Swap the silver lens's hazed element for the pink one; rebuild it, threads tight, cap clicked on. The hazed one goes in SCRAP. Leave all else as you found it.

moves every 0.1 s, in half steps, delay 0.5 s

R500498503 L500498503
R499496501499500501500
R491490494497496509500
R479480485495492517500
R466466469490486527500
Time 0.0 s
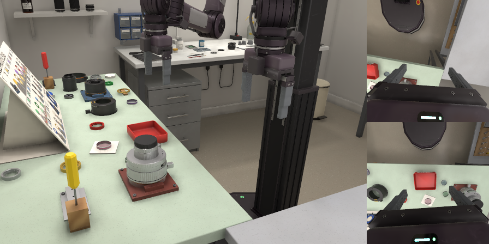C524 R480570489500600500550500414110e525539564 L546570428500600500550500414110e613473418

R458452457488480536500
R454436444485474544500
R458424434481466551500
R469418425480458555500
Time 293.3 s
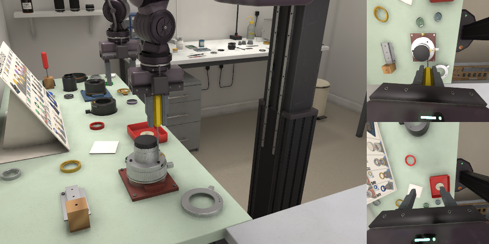C524 R452576497500600500592500540062e451474563 L485577421500600500592500540020e523469371

L501502498500398500500
L501500498500436500500
L503498500500478500500
hold
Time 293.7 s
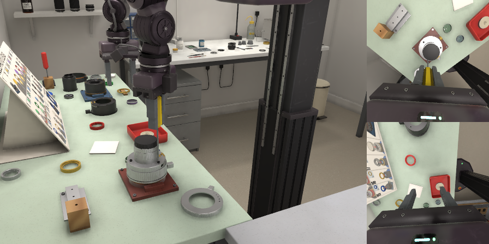C524 R452577497500600500592500540062e451474563 L485578421500600500530500595020e525474370

hold
L502506501
L502514501500508500500
L502510501500542500500e491494505
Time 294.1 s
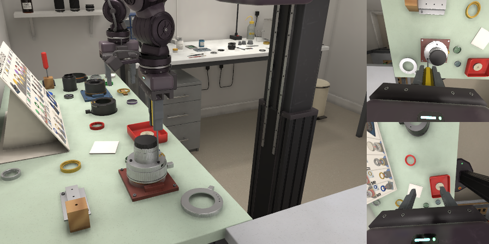C524 R452577497500600500592500540062e451474563 L484578420500600500462500593020e528479369

L500502503500580500500e485478506
L502502504502598501500
L502502504502602501500
L502502504500602500500
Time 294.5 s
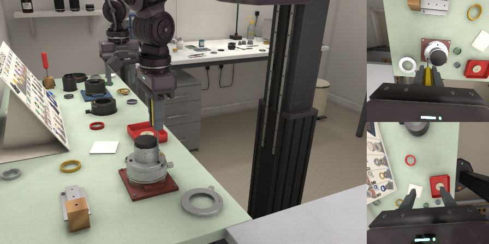C524 R452576497500600500592500540062e451474563 L485579420500600500461500592020e528479369

L503502502500602500500
L505502504502602501500e488478509
L505502504502602501500
L505502504500604500500
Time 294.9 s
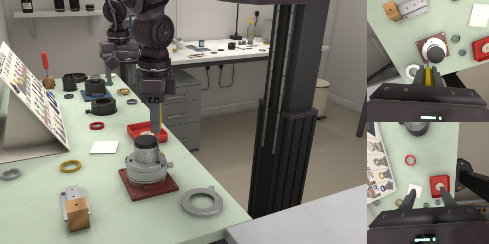C524 R452577497500600500592500540062e451474563 L485580420500600500511500599020e525476370

L506502502500604500500
L506502502500604500500
L504502501500598500500
L504502501500562500500e491484508
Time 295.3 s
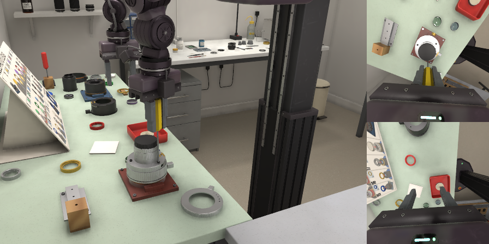C524 R452577497500600500592500540062e451474563 L485580421500600500577500564019e523471371

L504502501500526500500
hold
hold
L502500501500494500500
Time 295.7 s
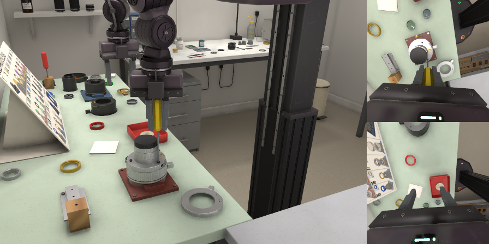C524 R452577497500600500592500540062e451474563 L485580421500600500600500494019e521467373

L502498501500486500500
L502494501502490501500
L504490501
L503484502
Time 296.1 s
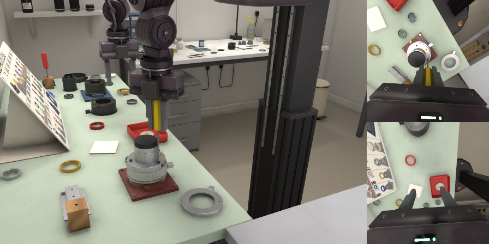C524 R452576497500600500592500540062e451474563 L486580421500600500595500468019e520465374

L503478502500492500500
L502474504498452499500
L505478504498408499500
L509490505500388500500e509518492
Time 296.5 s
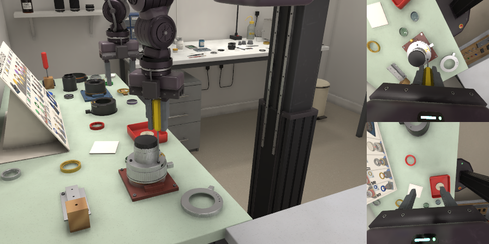C524 R452577497500600500592500540062e451474563 L485580421500600500597500475020e520465373

L506492505500384500500
L507492508500384500500
L510492513500384500500
L511490519500384500500
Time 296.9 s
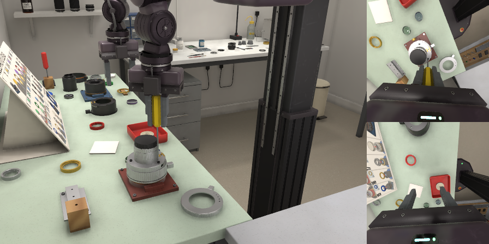C524 R452576497500600500592500540062e451474563 L485577421500600500600500491020e522464372

L510492520500384500500e496520505
L507496523500384500500e492520507
L503498525500384500500e489524511
L497498526498384499500e485526513
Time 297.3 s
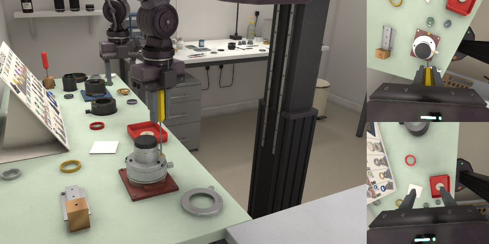C524 R452577497500600500592500540062e451474563 L487575423500600500571500570020e524469370

L493498525500382500500e480514515
L488500521500382500500e476498517
L485498519500384500500e474490520
L483498515500384500500e478494518
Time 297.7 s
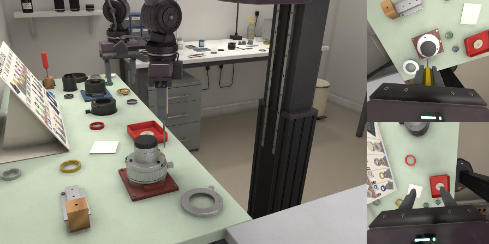C524 R452576497500600500592500540062e451474563 L488573427500600500490500599020e524474370

L483500509500384500500e489512511
L485498506500384500500e490506510
L488498503500384500500e489500511
L489498501500384500500e492502507
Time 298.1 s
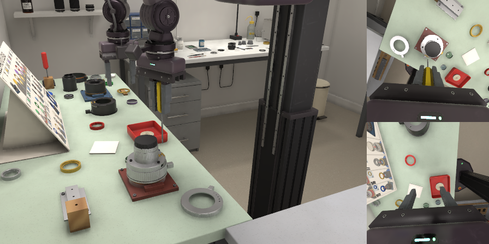C524 R452577497500600500592500540062e451474563 L486573432500600500416500554020e520477374

L492500501500384500500e492498507
L496498502500384500500
L499498502500392500500e502514501
L503500500500432500500
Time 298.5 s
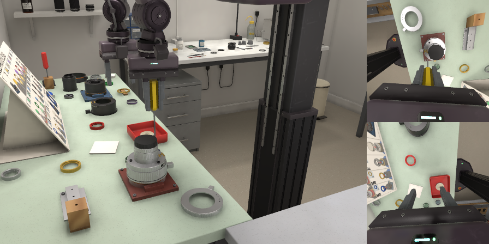C524 R452577497500600500592500540062e451474563 L482573435500600500405500468020e517477376

hold
hold
L502498501500500500500
hold
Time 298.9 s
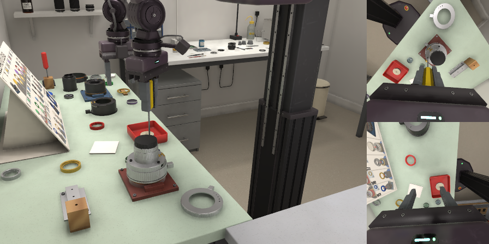C524 R452576497500600500592500540062e451473563 L479573436500600500465500406020e516478378

L503500500500504500500
L503508500499528502500
L503516500499552502500
L502518497500562500500
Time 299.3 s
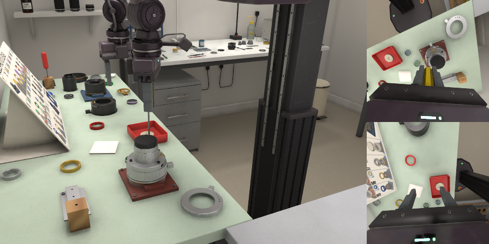C524 R452577497500600500592500540062e451473563 L479573435500600500495500400020e516479377

L501516498502558501500
L503508500502536501500e496490502
L503502500500512500500e495492503
hold
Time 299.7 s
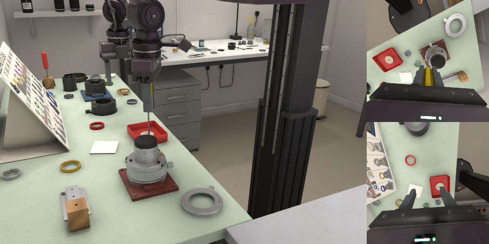C524 R452577497500600500592500540062e451473563 L479574436500600500486500401020e516479378

hold
L503504500
L503512500500508500500
L501508498500550500500
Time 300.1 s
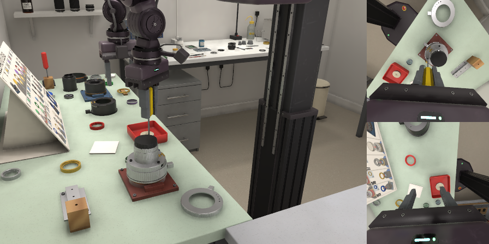C524 R452577497500600500592500540062e451474563 L479578435500600500449500414020e515478378

L501502498500592500500
L500502497500610500500e487474510
L498502499500616500500
L500502500499616502500e486468512
